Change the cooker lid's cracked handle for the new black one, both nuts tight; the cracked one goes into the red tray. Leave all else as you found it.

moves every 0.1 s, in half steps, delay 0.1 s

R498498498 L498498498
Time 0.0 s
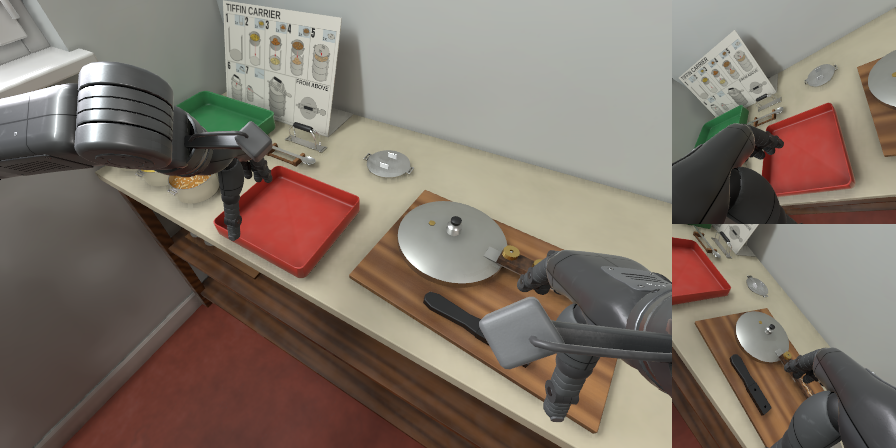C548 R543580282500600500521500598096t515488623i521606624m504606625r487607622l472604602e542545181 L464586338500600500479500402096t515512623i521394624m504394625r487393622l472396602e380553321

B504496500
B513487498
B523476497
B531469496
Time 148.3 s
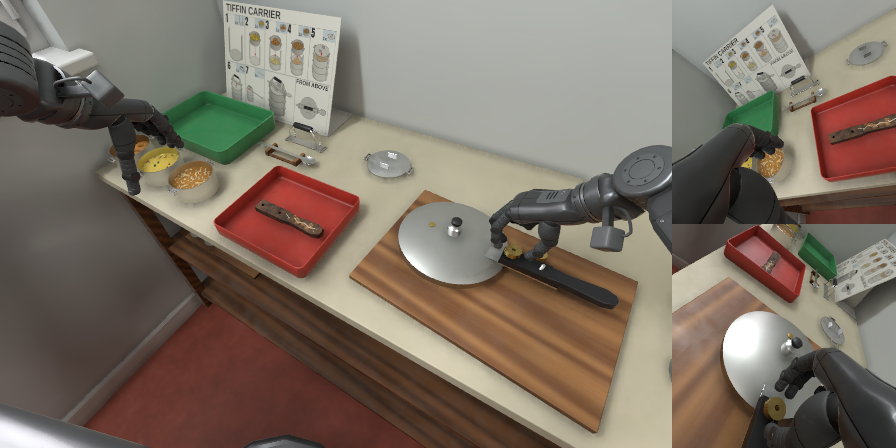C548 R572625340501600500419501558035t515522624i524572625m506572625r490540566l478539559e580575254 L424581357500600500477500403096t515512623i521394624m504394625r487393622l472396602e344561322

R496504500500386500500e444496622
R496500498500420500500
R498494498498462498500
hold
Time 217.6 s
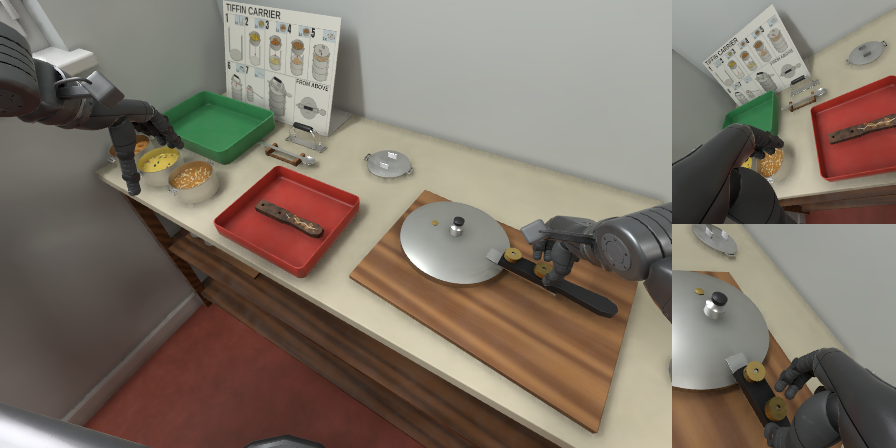C548 R581625330501600499516501599035t515522624i524572625m506572625r490540566l478539560e583574229 L424581357500600500477500403096t515512623i521394624m504394625r487393622l472396602e344561322

R500496498500414500500
R500496500500412500500l501500500
R500496500500406500500e498498559
R498498498500396500500
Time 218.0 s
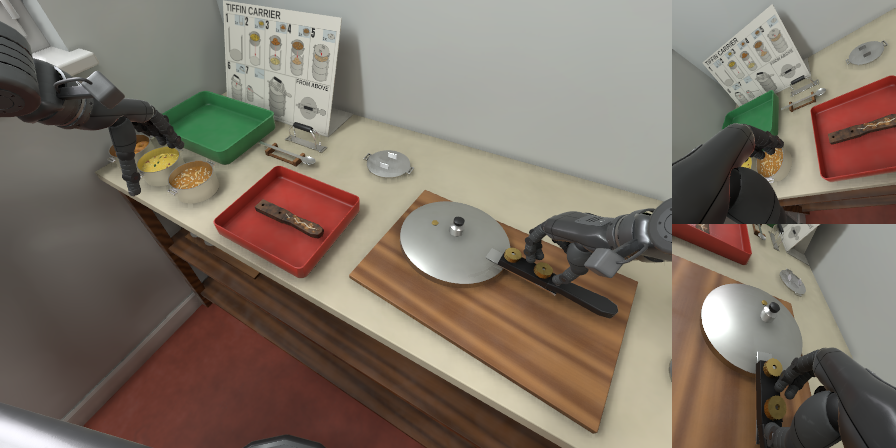C548 R582625330501600499457501590035t515522624i524572625m506572625r490540566l479539560e583573232 L424581357500600500477500403096t515512623i521394624m504394625r487393622l472396602e344561323

R496500498500390500500
R496500500500384500500
R496504500500384500500
R496504498500394500500
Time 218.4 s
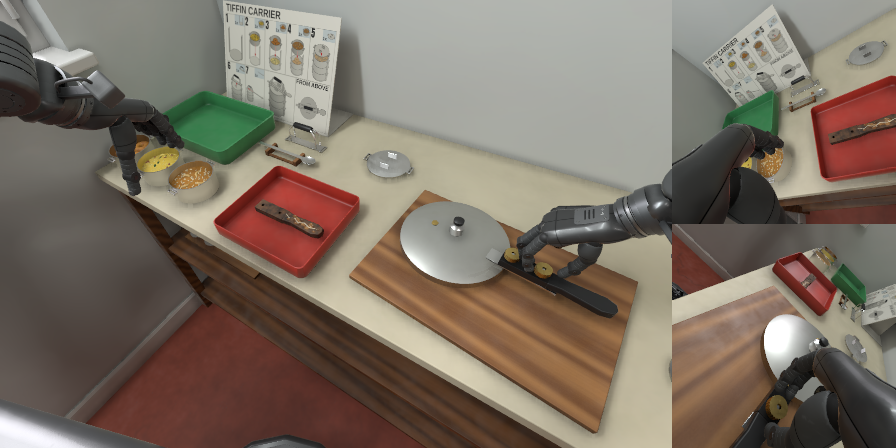C548 R582625330501600500406501535035t515522624i524572625m506572625r490540566l479539560e581573250 L424581357500600500477500403096t515512623i521394624m504394625r487393622l472396602e344561323

R498502498498432500500
hold
hold
R498496496
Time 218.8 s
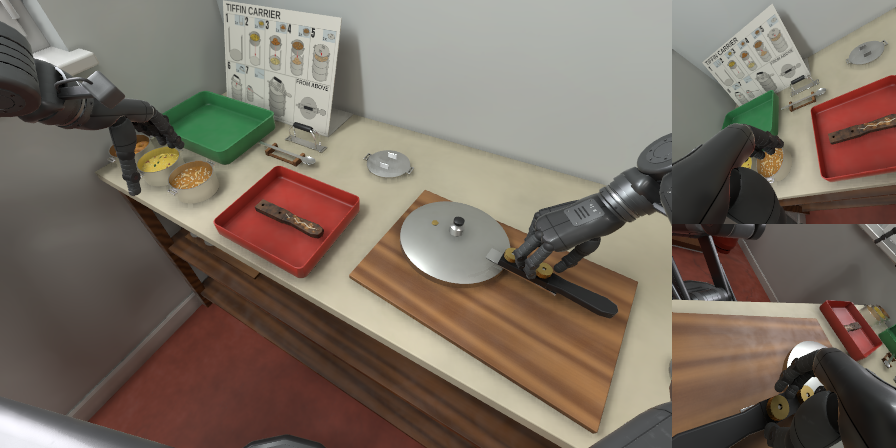C548 R581626330500600500400500496035t515522624i524572625m506572625r490540566l479539560e577574265 L423581357500600500477500403096t515512623i521394624m504394625r487393622l472396602e344562323

hold
hold
R498498500500502500500t500505500i500495500m500496500
R498500498500506500500
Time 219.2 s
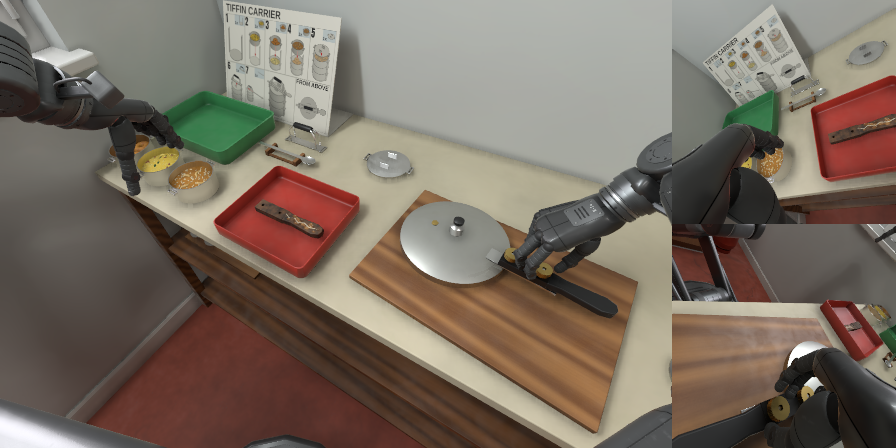C548 R581626330500600500400500496034t515522624i524572625m506571625r490540566l479539560e577574265 L423581357500600500477500403096t515512623i521394624m504394625r487393622l472396602e344561323

R498500498500508500500i500495500m500496500
R498500498500510500500t500504500i500495500m500496500
R498498498500510500500t500504500i500495500m500496500
R498498498500510500500t500504500i500495500m500496500
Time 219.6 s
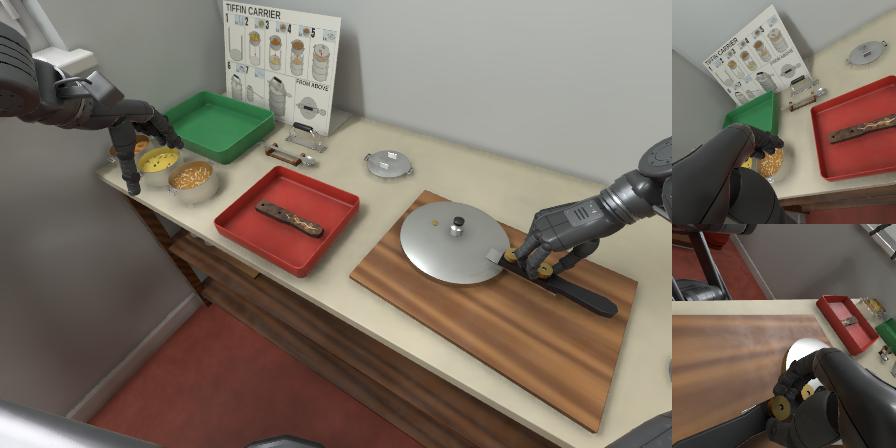C548 R581626330500600500400500502023t515527624i524565625m506566625r490540566l479539560e577574264 L423581357500600500477500403096t515512623i521394624m504394625r487393622l472396602e344562323

R498496498502510500500t500499500i500499500m500496500
R498498498502510500500t500502500i500498500m500499500
R498498498500536498500t501510497i499495498m500497498r500500499l500500499
R500498500500574498500t502519494i499491497m500493497r500500497l500500497e520494424
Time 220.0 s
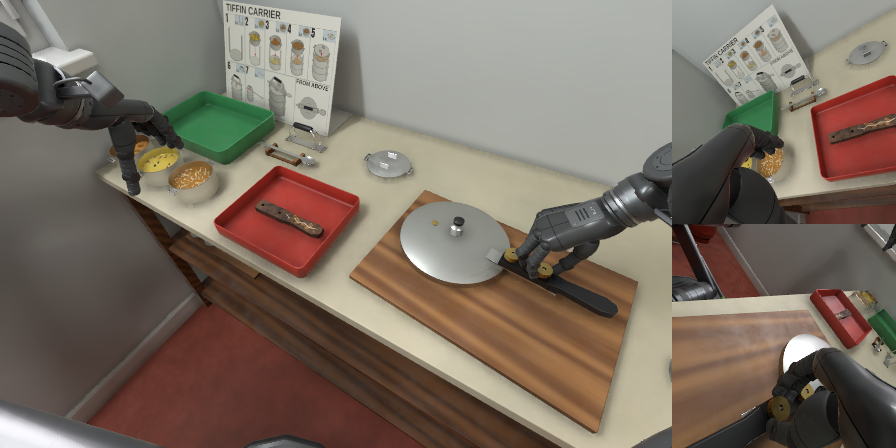C548 R581626330500600500401500510021t515527625i524563626m506564625r490540566l479539560e578574261 L423581357500600500477500403096t515512623i521394624m504394625r487393622l472396602e344562323

R500496498502602500500t503523492i498489496m499491496
R498496496502612502500t503521493r500500497l501500497
R498496498502608502500m499490496r500500497l501501498
R498496500502602500500i498488496m500490496l501501498
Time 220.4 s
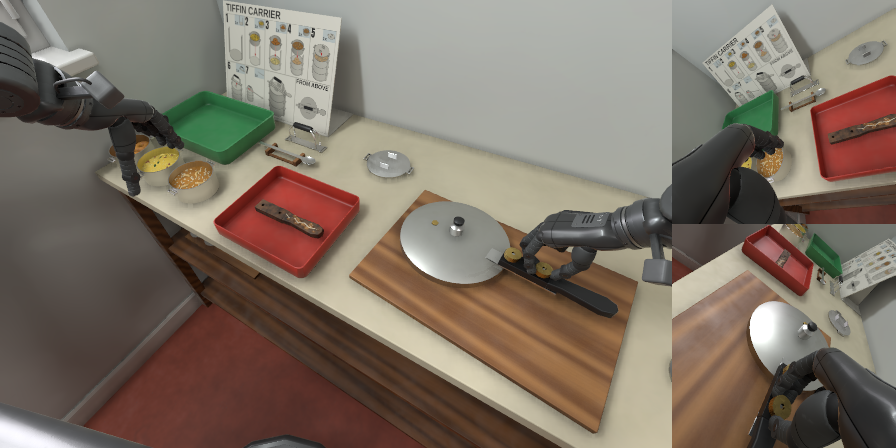C548 R581627330500600499430501572018t514531624i524563625m505564625r491540563l479539556e582574243 L424581357500600500477500403096t515512623i521394624m504394625r487393622l472396602e344561322

R498496500502596500500r500500497l500500498
R498496500502590500500
R498496500502586500500r499500497l500500498
R498496498502586500500
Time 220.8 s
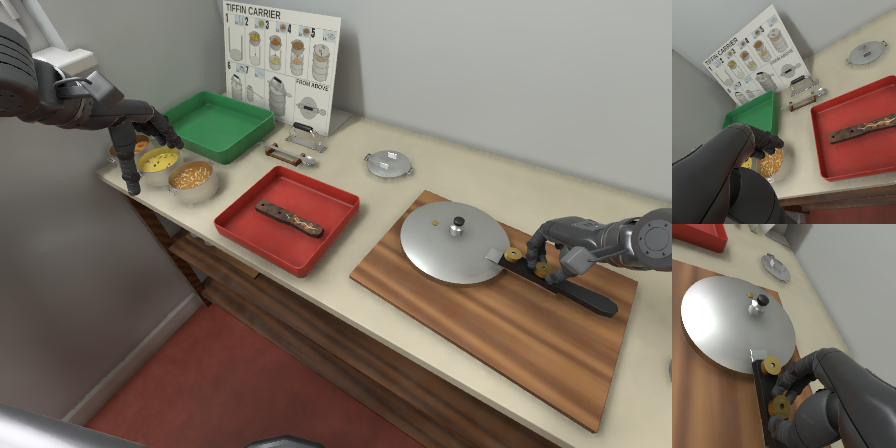C548 R581627330500600500488501599018t514530624i525562625m506563625r491540560l479540554e583576230 L423581357500600500477500403096t515512623i521394624m504394625r487393622l472396602e344561322

R498496498500588500500
R498496498500588500500t505520493r500501498l500501498e502490520
R498496500500596500500
R498496500500604500500e500476562
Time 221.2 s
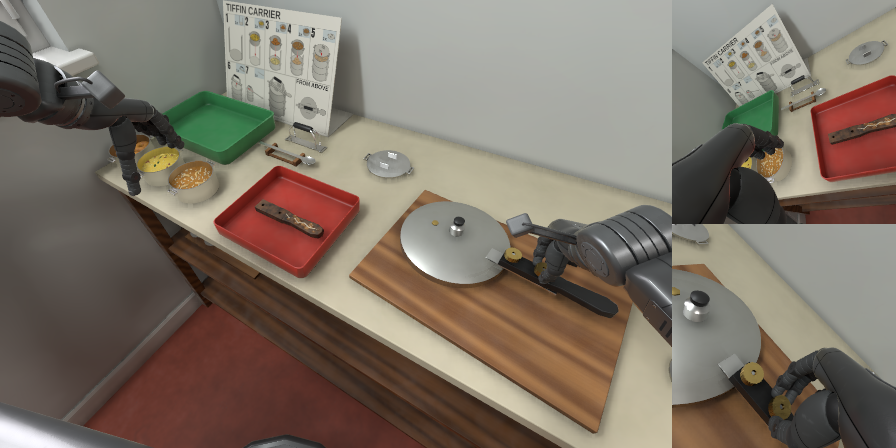C548 R581627330500600500547500588017t514530624i525562625m506563625r490540557l479541552e583576229 L424581357500600500477500403096t515512623i521394624m504394625r487393622l472396602e344561322

R498496500500610500500r500502499l500501499
R498496500500612498500
R498496500500614498500e481470606
R498496498500614498500
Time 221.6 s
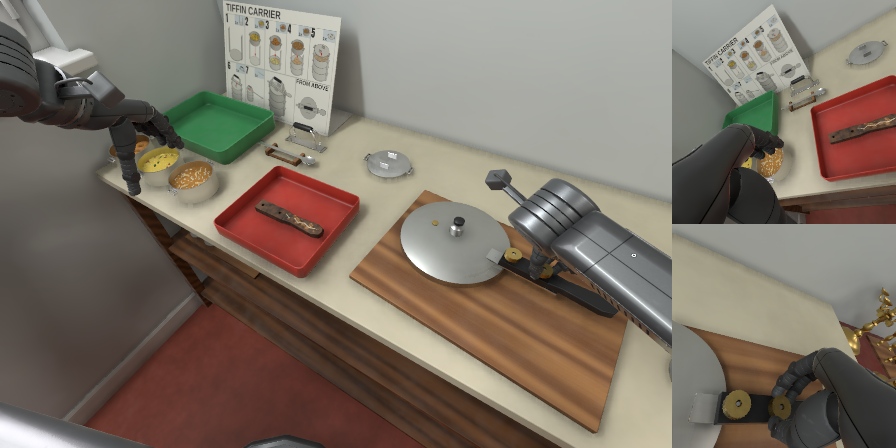C548 R581627330500600500595500532017t514530624i525562625m506563625r490542556l478542551e582572244 L424581357500600500477500403096t515512623i521394624m504394625r487393622l472396602e344561323

R498496498498616500500
R498496498498616502500e465490594
R498496498498616502500e458472587
R498496498498614500500e454466581
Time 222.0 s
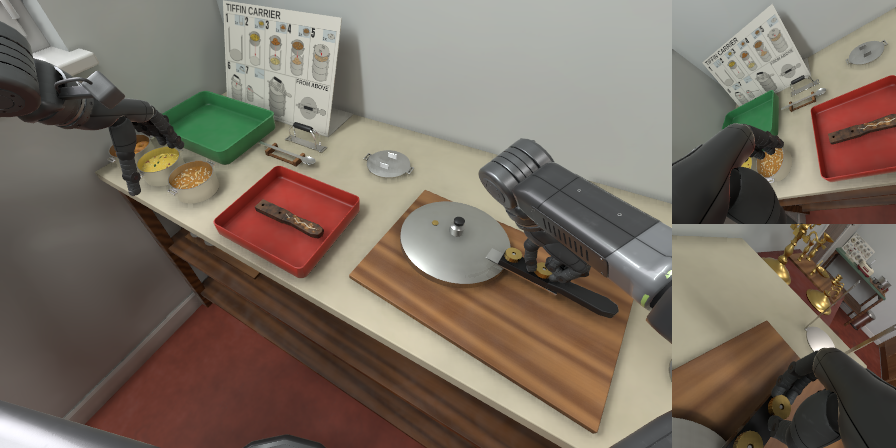C548 R581627330500600501589500454017t514530624i525562625m506563625r490542556l478542551e577568264 L423581357500600500477500403096t515512623i521394624m504394625r487393622l472396602e344561322

R498496498500614498500e457480571
R498496498500612500500e460490560
R498496498500578500500
R498494498500536500500t506520494
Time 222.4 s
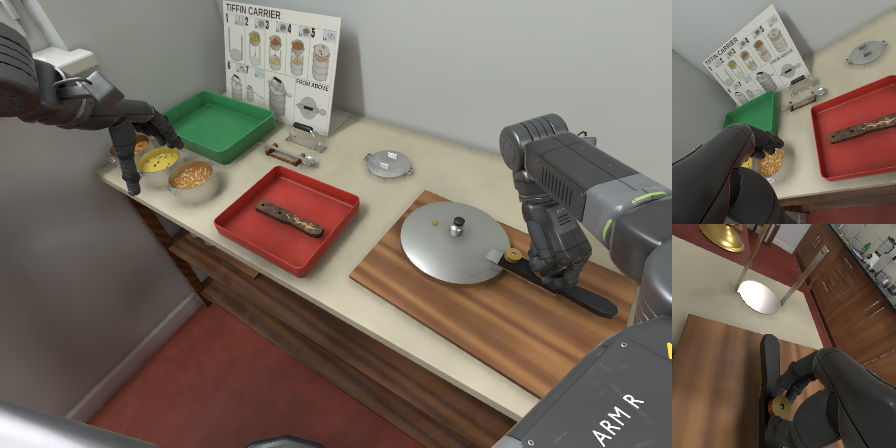C548 R581627330500600500531500405017t514530624i525562625m506563625r490542556l478542551e568564278 L423581357500600500477500403096t515512623i521394624m504394625r487393622l472396602e344561323

R498496498
hold
hold
R498496498500496500500t503512497i498493498m500494498 L514500499500506500500t500496501i500504501m500504500r500505500l500503502
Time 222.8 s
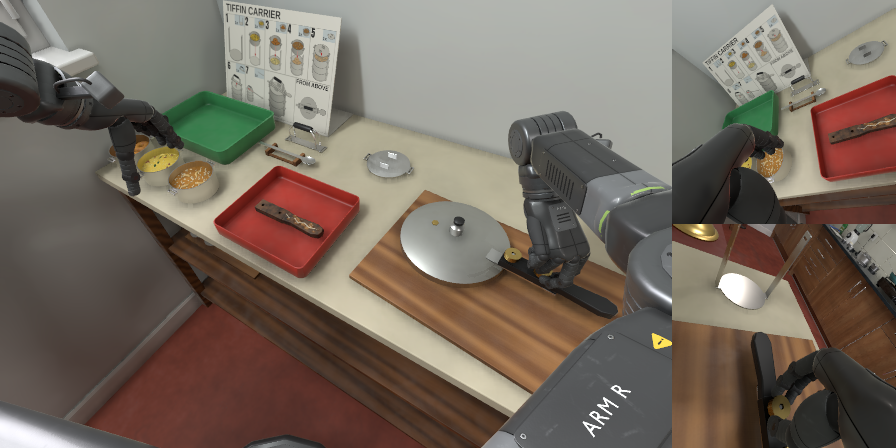C548 R581627330500600500524500403017t515530624i525562625m506563625r490542556l478542551e567564280 L423581357500600500477500403096t515512623i521394624m504394625r487393622l472396602e344561322

R498496498500492500500t500502500i500499500m500499500 L534502497500512500500t500490501i500510501m500510500r500510500l500507504
R500496498500490500500t500499500i500501500m500501500 L568506495500522500500t500489501i500512501m500512500r500512500l500509504
R500496498500482500500t500499500i500501500m500502500 L598510494500530500500t500487500i500512500m500512500r500512500l501509504
R500494498500448500500t500499499i500502499m500502499 L618512494500536500500t500488500i500511500m500512500r500512500l501508503
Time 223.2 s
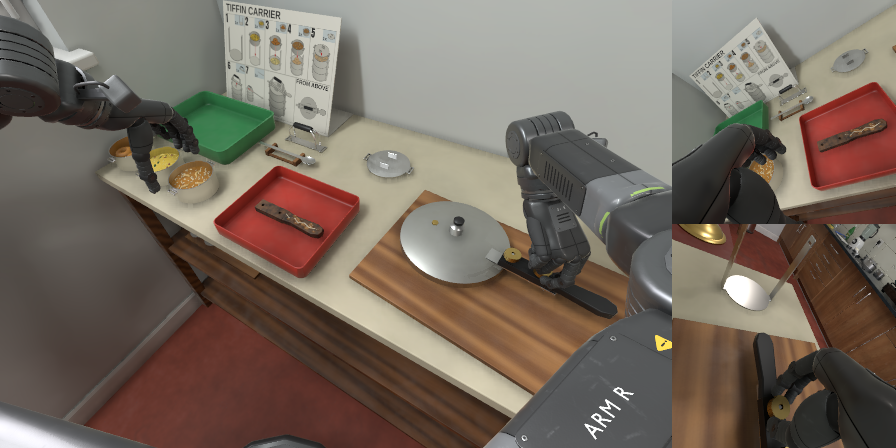C548 R581626330500600500529500404021t515528625i525564626m506565625r490542556l478542551e567564280 L433582357500600500467500406082t515502624i521406626m504404625r488404622l472404606e349561325

R500494498500410500500t500498500i500502500m500502500e520474460 L624512496502538500500t500488500i500511500m500512500r500512500l500509502
R498492498500390500500t500493500i500507500m500507500r500499502l500499502 L624512494502540500500t500487500i500511500m500512500r500512500l500512501e588498535
R498490496500384500500t500494500i499506500m500506500r500499503l500499503 L624512492502540498500t500488500i500511500m500512500r500512500l500514501
R498492498500384500500r500498507l501498506 L624510494500538498500t500490500i500512500m500512500r500512500l500513500
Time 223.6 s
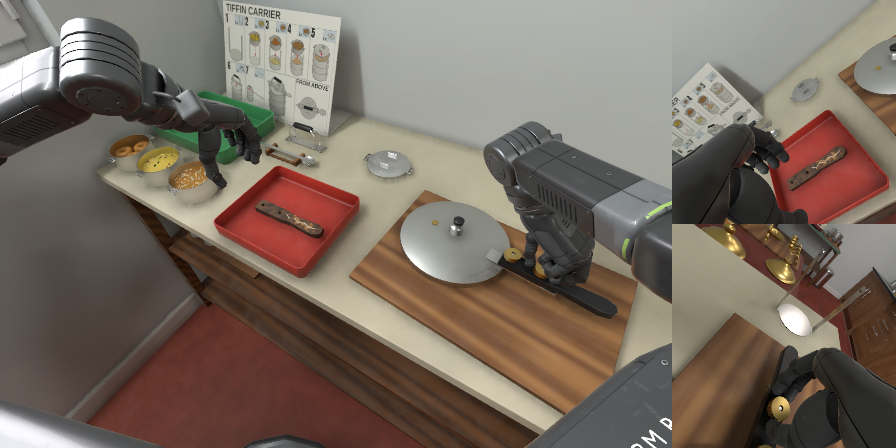C548 R581626331500600500580500439030t515524624i525569625m506570625r490542557l478541552e571560272 L459585356499600500443499418052t515486624i521420626m504419625r488419622l473417609e367561334

R498496498500384500500r500499506l500499503 L624512496500538498500t500491500i500512500m500512500r500512500l500512500
R498498498500384500500 L624512496500540498500t500491500i500513500m500512500r500512500l500511500
R498496498500384500500r500500502l500500502 L624512496502540498500t500490500i500506500m500505500r500505500l500505500e603510508
R496496498500384500500r500500502e529554393 L624512496502540498500t500491500i500506500m500505500r500505500l500505500e604508500
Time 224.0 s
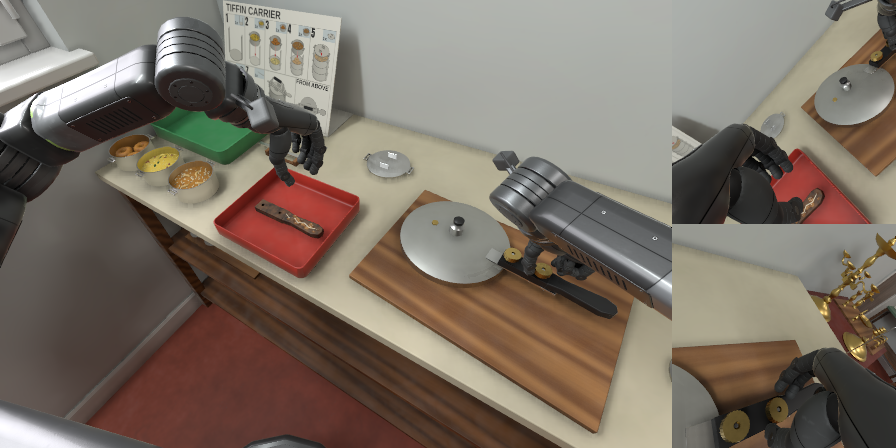C548 R581625330500600499599500517035t514522624i524571625m506572625r490540563l478540555e579561254 L484588355499600499422499437026t515475625i521435626m504434626r488434622l472432609e387562339

R496496498502384500500r500500502 L622512496502538498500t500496500m500504500r500503500l500503500
R500498498502390500500r500500502l500500502 L616512494500536498500t500498499i500503499m500502499
R500496498502398500500 L608510495500534498500t501488496i500507497m500504498e606508477
R500496498500406500500 L596514496502532498500t500499500i500500499m500501500e598496472
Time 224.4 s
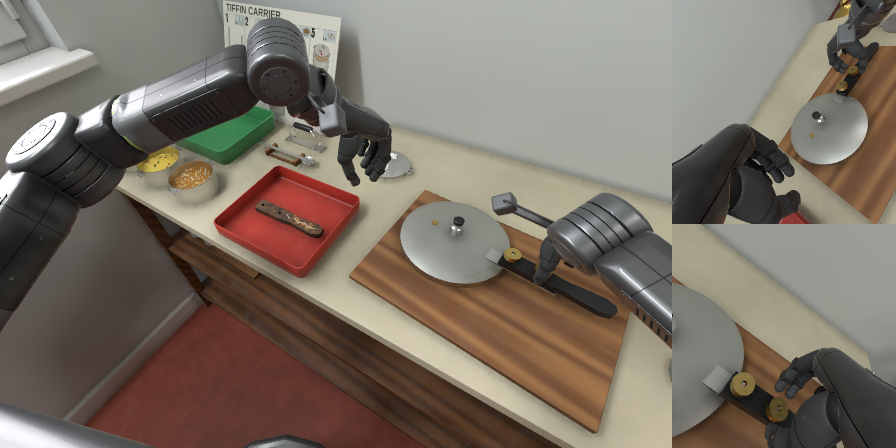C548 R581625330501600499557500582035t514521624i524571625m506572625r490540566l478540558e583571234 L509591354499600499409499459015t515468624i521439625m504438625r488438622l472436609e409564337

R500496498500412502500l501499501 L584522498502528498500i500498501e583488468
R500496500500416502500 L574528499502524498500m500499501e577488464
R500498500502416502500 L560536500502518498500e565500467
R498500500502416502500 L544548500502514498500e552520477
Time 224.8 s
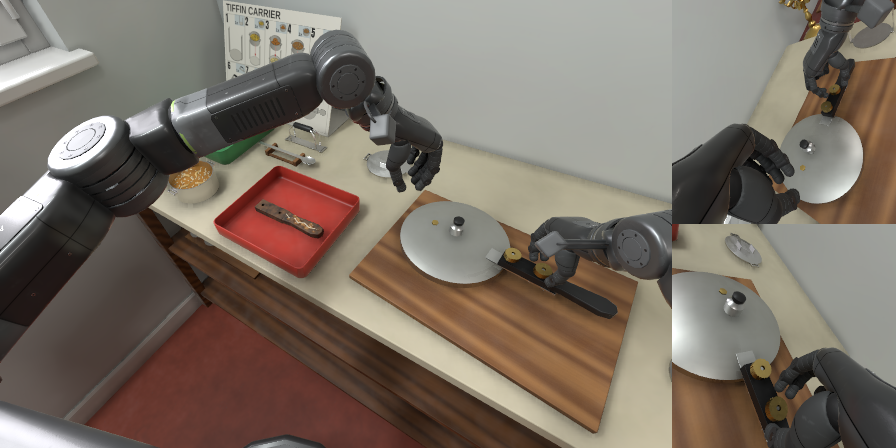C548 R581625330501600499499501600035t515521624i524571625m506572625r490540566l479539560e583574228 L527596354499600500403499478014t515467624i521438625m504439625r488438622l472436609e427563331

R498502498500416500500 L532560499500512498500e541536484
R498500500500410500500e500502558 L520568500e523524490
R498502500500402500500 L510576499e514544499
R496502498500424502500 L502580500e504554504
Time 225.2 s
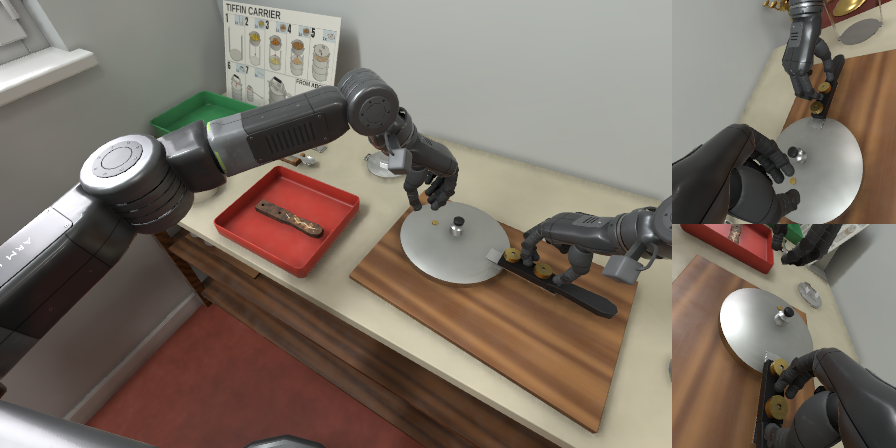C548 R581626330501600500442501581035t515521624i524571625m506572625r490540566l479539560e583573235 L533609354500600500401500484014t515468624i521438626m504439625r488438622l472436609e435567328

R496498498502464500500 L498582498500502500500e500556502
R496498496m501501501 L496566498
L496544496
L498522496
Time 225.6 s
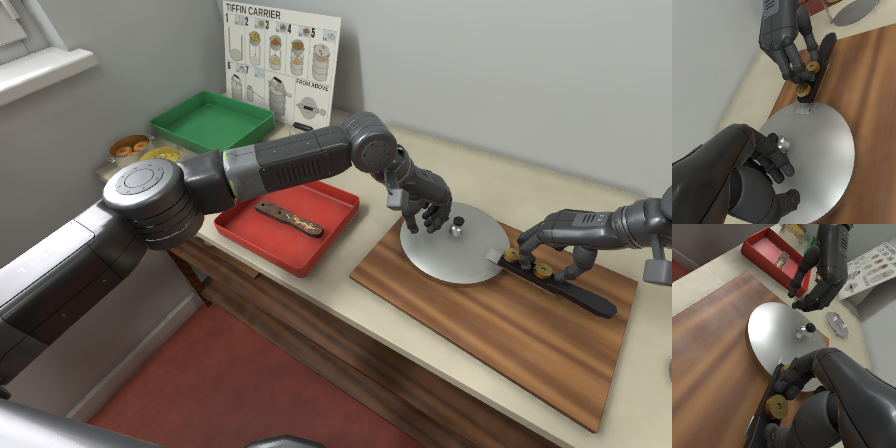C548 R581626331500600501423500564034t515521624i524571625m506571625r490540566l479539560e582573243 L534625354500600500401500485014t515468624i521438626m504439625r488438622l472436609e435577329

Rm501502501
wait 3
Rm501503500
L496496498
hold
Rm501503501
L496496498
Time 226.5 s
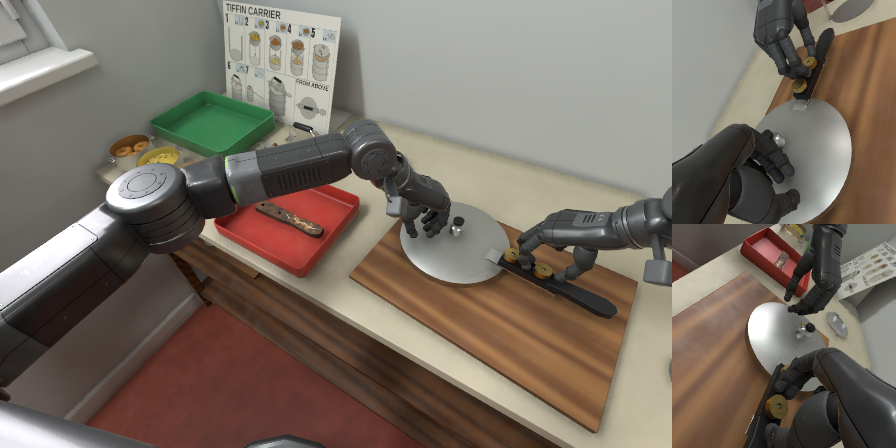C548 R581626331500600501424499565035t515521624i524571625m506571625r490540566l479539560e582573243 L534626354500600500401500485014t515468624i521438626m504439625r488438622l472436609e435579329

hold
Rm501503501
Rt500503500i500497500m500497500 L498500498
R496500496498504498500t500505500i500496500m500495500 L496506498
R493502495498508498500i500496500 L496512498
R495502494498510498500t500504500i500496500m500495500 L498514498
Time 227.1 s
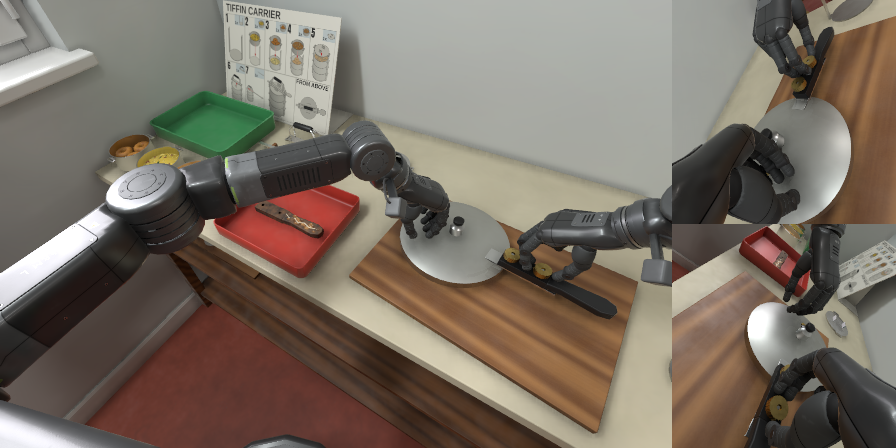C548 R581627330500600500425500566028t515525624i524568625m506568625r490540566l479539560e582573243 L533627354500600500401500485014t515468624i521438626m504439625r488438622l472436609e435579329

R496498496500510500500t500503500i500496500m500495500 L498512498
R496500496500510500500t501503500i500496500m500495500 L498510498
R498500496500510500500t501499500i500496500m500499500 L498506498
R498500498500510500500i500496500m500501500 L498504498
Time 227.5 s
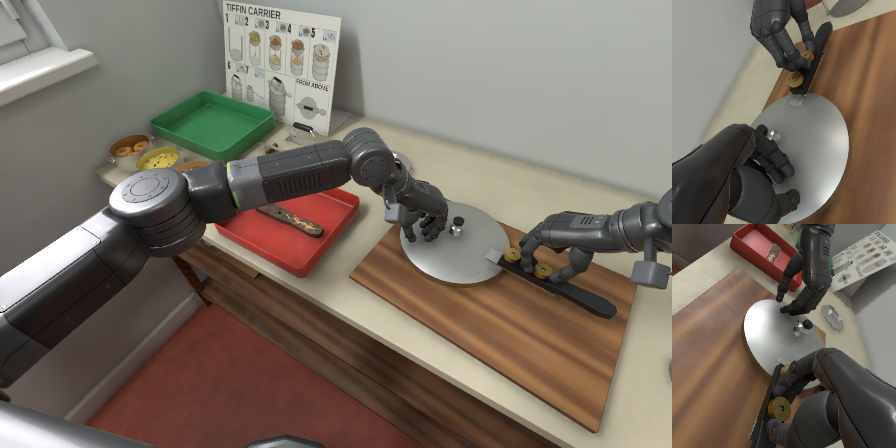C548 R580627330500600500430500571022t514527624i524564625m506564626r490540566l479539560e583574240 L533630354500600500401500485014t515468624i521439625m504439625r488438622l472436609e435581329

R500500498500510500500i500496500 L498504498
R498500498500510500500t501502500i500499500m500499500 L498506498
R500500498500510500500t501510498i499497499m500495498r500500499l500500499 L498508498
R500500498500510498500t501517496i499493498m499491497r500500497l500500497
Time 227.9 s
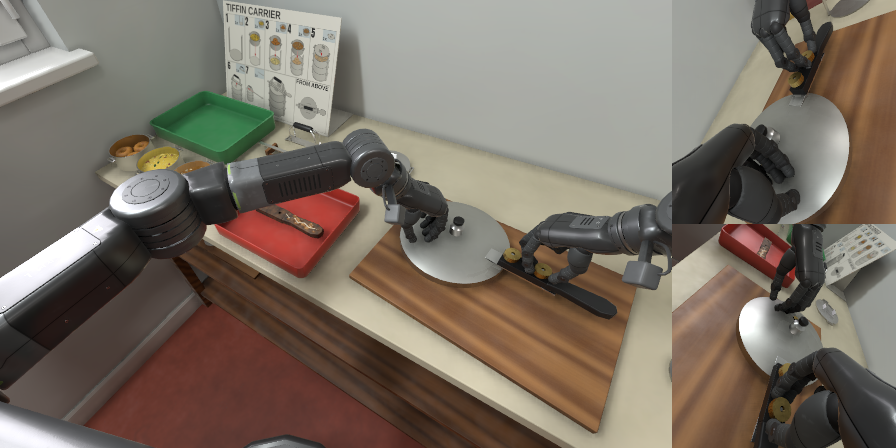C548 R580627330500600500435500576021t515526624i524561625m506564625r490540566l479539560e583574239 L534630354500600500401500485014t515468624i521440625m504439625r488438622l472436609e435581329

R500500498500514498500t502520494i498491497m499490496l501500497
R500500498500528500500t502518495r500500497
R500498498500542500500t502519494i498490496m500489496r500500497l501501497 Li501497501
R500498498500550500500i498490497
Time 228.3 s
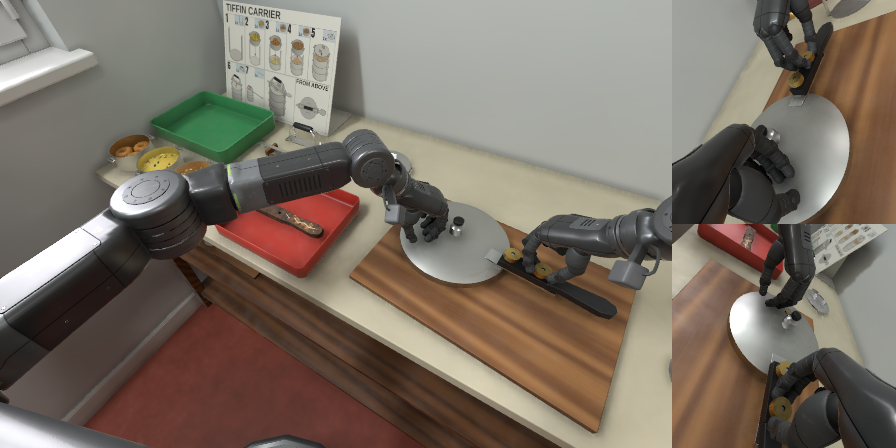C548 R580627330500600500446500584017t514529624i524561625m506563625r490540563l479539556e583574236 L534630354501600500401501485013t515468624i521440625m504439625r488438622l472436609e435582329

R500498500500552500500r500500497
R500498498500550500500t505519494r500500497l500500498
R500498498500550498500 Li500497501
R502498498500552498500i499491497r499501497l500500498 Li500496501
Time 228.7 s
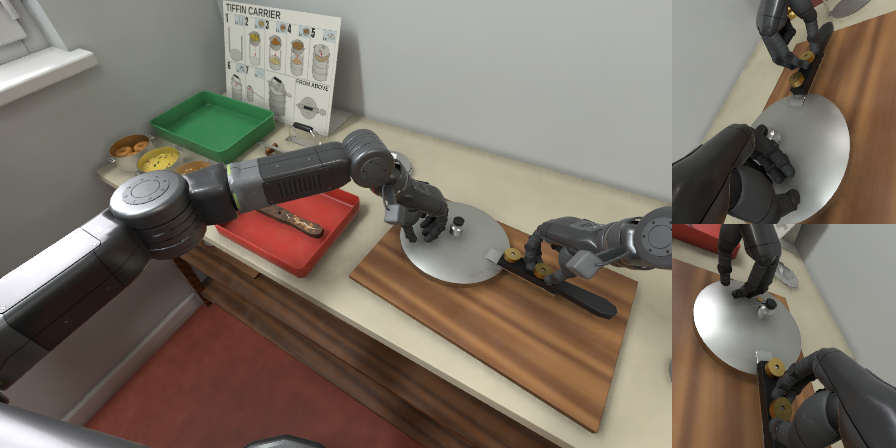C548 R580627330500600500478500598017t512529624i524560625m506564625r491540559l479540553e583576230 L534630354501600500401501485014t515468624i521440625m504439625r488438622l472436609e435582329

R502498498502546500500
R502498498502528500500
Rt508518495m499488495r500501499l500501499
Li500496502
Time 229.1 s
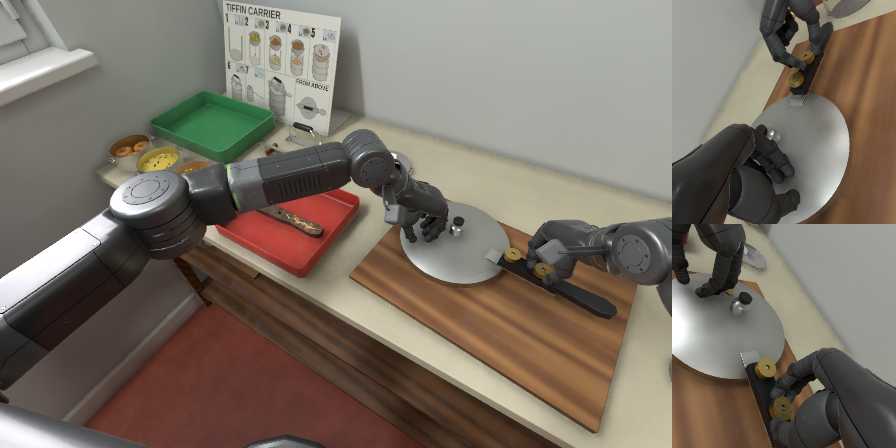C548 R580627330500600501503499600017t511530624i525559625m507564626r490541557l479540552e583576227 L534630354501600500401501485014t515468624i521440625m504439625r488438622l472436609e435582329

Li500495502
Rt509519494i497492497r500502499l500501500
R500498498498512500500
R500498498498526500500
R502498498500526498500 Li501494502
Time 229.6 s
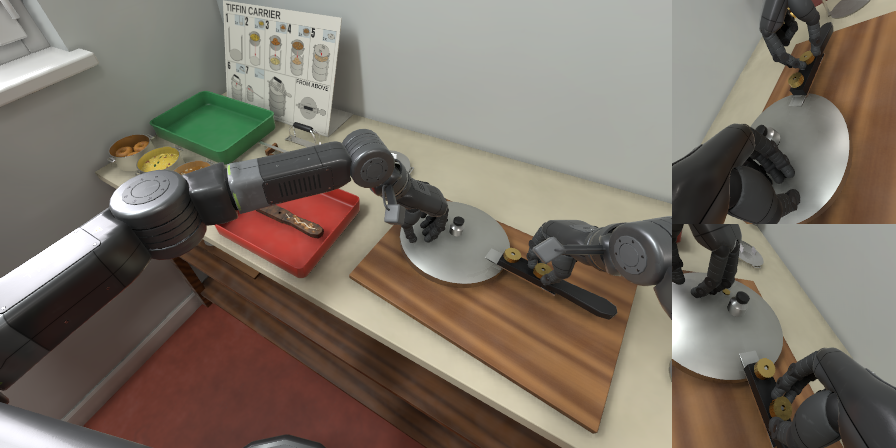C548 R580627330500600500508500600017t513530624i524560625m506564626r490543556l478542551e583576228 L534630354501600500401501485014t515468624i521440625m504439625r488438622l472436609e435582329

R502498498500514498500
Li501494501
L496508498i500494501
Rt503517494
R502498498500506500500
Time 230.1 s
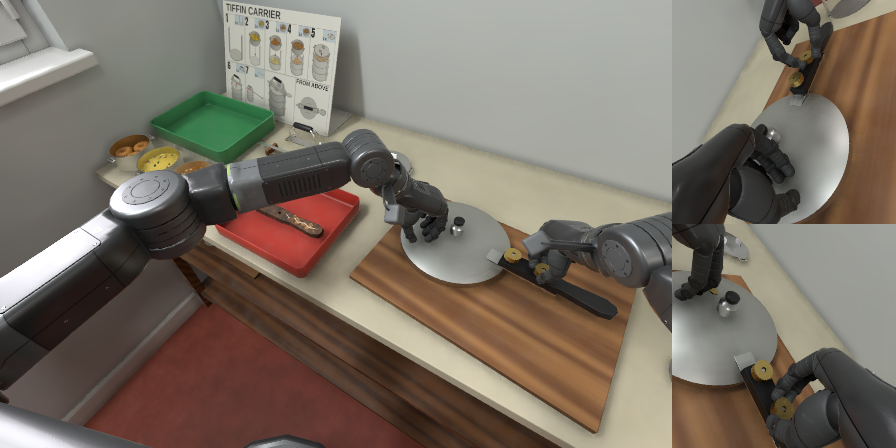C548 R580627330500600500516500599016t517530624i523559625m506564626r490543556l478542551e583576228 L534630354501600500401501485014t515468624i521439625m504439625r488438622l472436609e435582329

R502498498500524500500
R502498496498542500500
R502498496498550500500
R502498498500546500500t504517495i499494498m499486494
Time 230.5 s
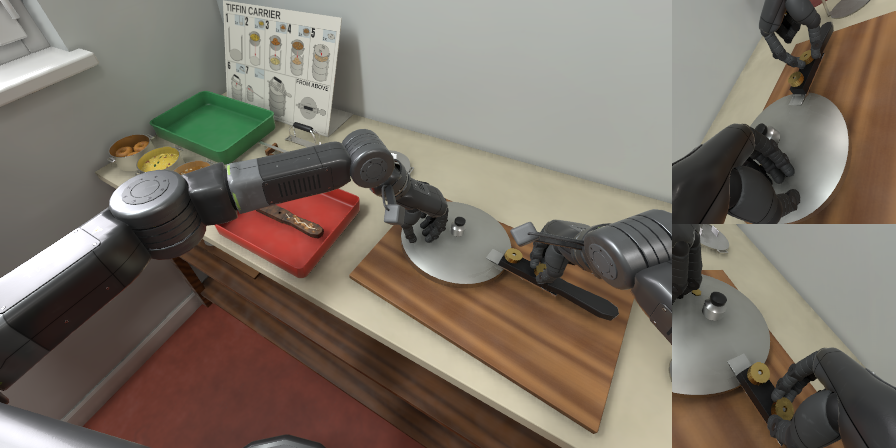C548 R580627330500600500534500594016t515530624i523558625m506565626r490543556l478542551e583576228 L534630354501600500401501485015t515468624i521438625m504439625r488438622l472436609e435582329

R504498498500528498500
Rt500515496m499485494
hold
Rt499516495 Li500497501
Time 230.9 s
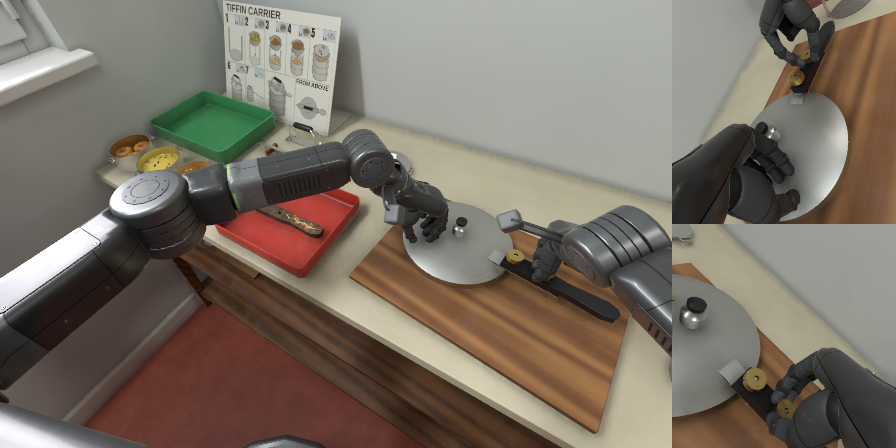C548 R580627330500600500548499587012t518532624i523555624m506564626r490543556l478542551e583576230 L534630354501600500401501485015t515468624i521437626m504439625r488438622l472436609e435582329

hold
R502498498500512500500
R504498498500526500500 Li500498501
R504498498498526500500e501492514
Ri500499499m500484493
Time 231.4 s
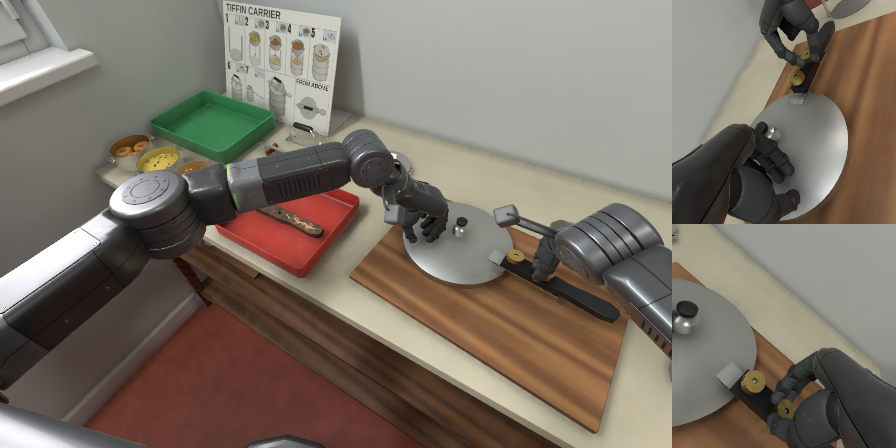C548 R580627330500600501557499582012t516532624i523554624m506564626r490543556l478542551e583575231 L534630354501600500401501485015t515468624i521437626m504439625r488438622l472436609e435582329

R502500496 Li500498500
R502500496500502498500 Li500499500
hold
Rt499516495i500500501
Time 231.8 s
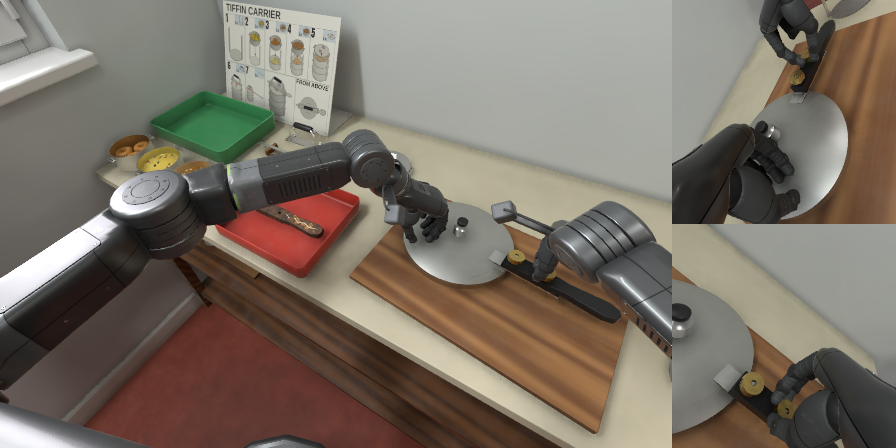C548 R580627330501600501560499580012t516532624i523554623m508564626r490543556l478542551e583575232 L534630354501600500401501485015t515468624i521438625m504439625r488438622l472436609e435582329

R502494496t499511497m498490496
R502480496t500503499i500500499m499497499
R502466496t500499500i500500499m500501500
R500462498500500500500i500501499 Li500499501
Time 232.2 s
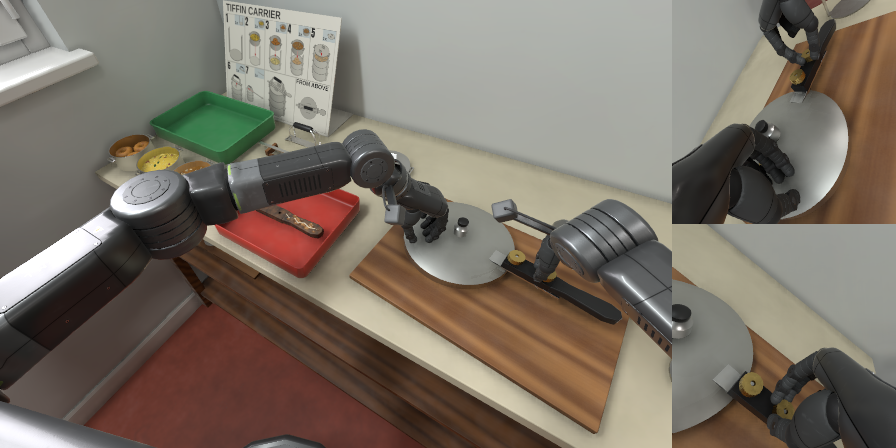C548 R580625330500600500560500580014t516531624i523555623m507565626r490543556l478542551e583575232 L534631354501600500401501485014t515468624i521439625m504439625r488438622l472436609e435582329

R498472498498496500500t500498500i500503501m501502500
R496486500500488500500t499492501i500512502m500507500r500498504l500499501
R498494500500474500500t499486500i501518502m499511499r500499503l501498505
R500498498500450500500t499485500i500520501m499513499r500498507l500499504
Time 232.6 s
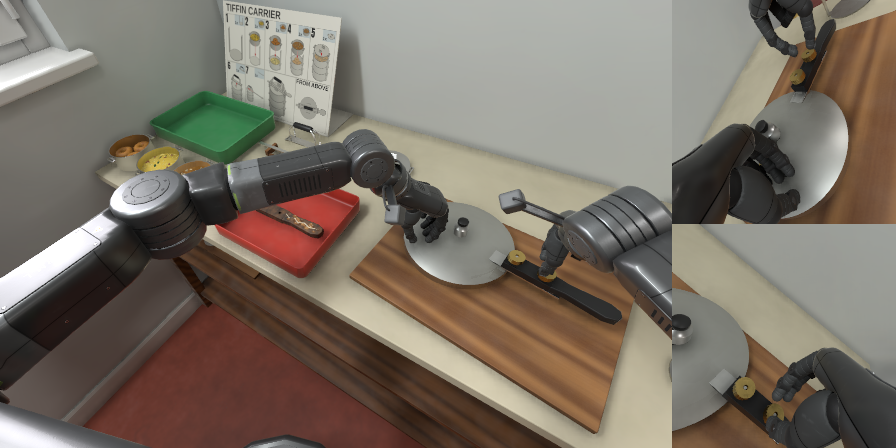C548 R581621330500600500556500583023t516527624i523562624m508569626r490542558l478541552e583574232 L534630354501600500401501485014t515468624i521439626m504439625r488438622l472436609e435582329

R500498496498430500500m499509500r500500504l500499503
R502498496500418500500i500507500r500500504l500500502 Li500499500
R502498498500414500500r500500502
R502498496502416500500r500500502l500500502
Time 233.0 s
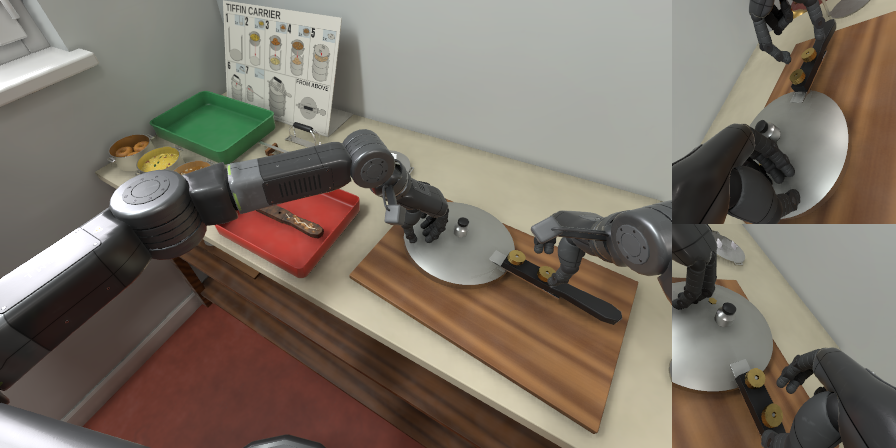C548 R581621329500600499510501599050t515514624i524579625m507580625r490541563l478540556e583576228 L534630354501600500401501485014t515468624i521439626m504439625r488438622l472436609e435582329

R500496498502424500500r500500502e502492518
R500498498500444500500r500500502l500500502
R498496498500464500500r500499501
R498498496500482500500l501500501 Li500498500
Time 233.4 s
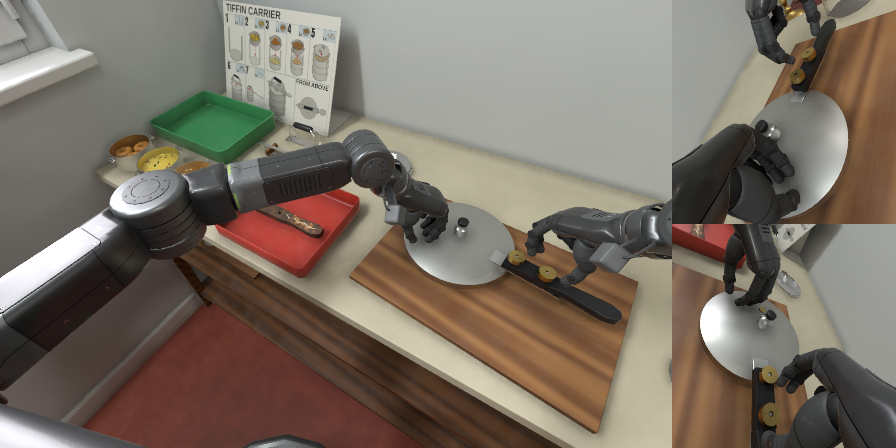C548 R581621329500600500464500593051t515514624i524579625m507580625r490541566l478540558e583575230 L534631354501600500401501485014t515468624i521439625m504439625r488438622l472436609e435581328

hold
R498498500l501499501
hold
hold
hold
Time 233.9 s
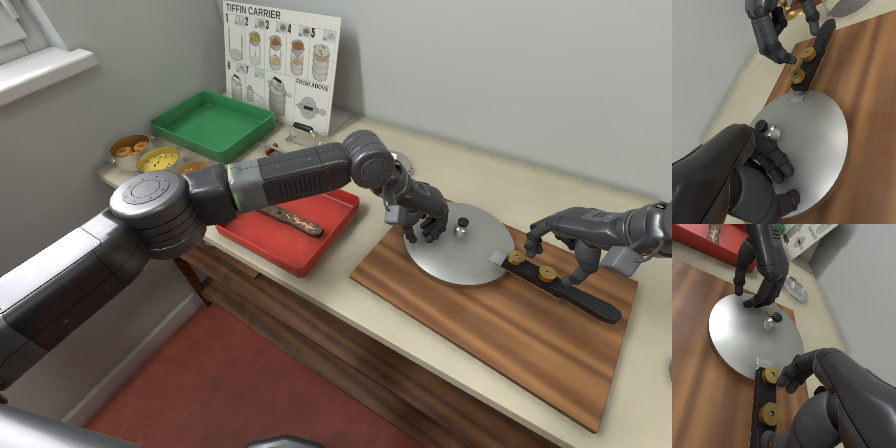C548 R581621329500600500460500592051t515514624i524579625m507580625r490540566l479539560e583575232 L534631354501600500401500485014t515468624i521438625m504439625r488438622l472436609e435581328

R498498498
R498500498 Li500499501
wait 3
R498504498500504500500t500503501i500497501m500496500
R498510498500508500500t500505501i500495501m500495500
